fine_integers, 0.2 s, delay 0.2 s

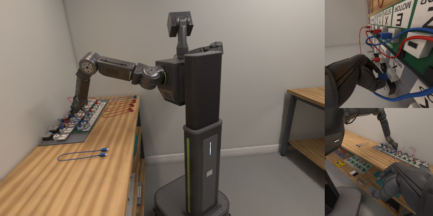R 331 -120 196, -45 14 -88, 29 96 0, 17, tips 12 19 105, 13 60 105, 5 36 63, -8 33 56, -18 32 50. L 577 549 57, 42 61 -67, -83 55 -2, 7, tips 12 -25 104, 13 -52 105, 5 -37 56, -8 -35 50, -18 -34 46. Base. Camera -782 702 526, 78 -51 -36, -57 -82 -6
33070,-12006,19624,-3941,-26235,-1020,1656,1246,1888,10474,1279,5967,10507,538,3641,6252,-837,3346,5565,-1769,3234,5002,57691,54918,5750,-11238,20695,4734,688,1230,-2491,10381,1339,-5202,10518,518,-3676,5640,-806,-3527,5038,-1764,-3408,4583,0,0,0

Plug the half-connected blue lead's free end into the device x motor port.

33177,-12115,19571,-3938,-26226,-1023,1648,1270,1877,10474,1272,5965,10504,535,3644,6265,-843,3340,5567,-1741,3236,5001,57820,54816,5598,-12318,20124,5275,0,1437,-3048,10276,1377,-4555,10420,512,-3689,5625,-813,-3523,4988,-1774,-3411,4549,12,-15,0
